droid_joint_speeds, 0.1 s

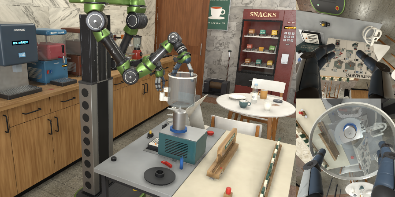R joints -31 27 111 -31 -102 -150, 559 -2 1264, 7 -1 -100, -96 26 -7, 126, tips 0 -62 150, 12 85 142, -12 85 141. L joints -3 -35 143 -41 -99 -92, 267 286 1092, 16 0 -99, -4 100 0, 52, tips 0 36 145, 12 -34 147, -12 -34 147. Torso joints 833. Base. Camera 1189 -1554 1623, -47 84 -29, 87 50 3

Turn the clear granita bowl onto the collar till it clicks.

[-0.01, -0.16, -0.08, 0.01, 0.16, 0.05, 0.00, 0.000, 0.000, 0.000, 0.000, 0.000, 0.000, 0.000, 0.000, 0.000, 0.00, 0.00, 0.00, 0.00, 0.00, 0.00, 0.59, 0.000, 0.000, 0.000, 0.000, 0.000, 0.000, 0.000, 0.000, 0.000, 0.000, 0.000, 0.000, 0.00]
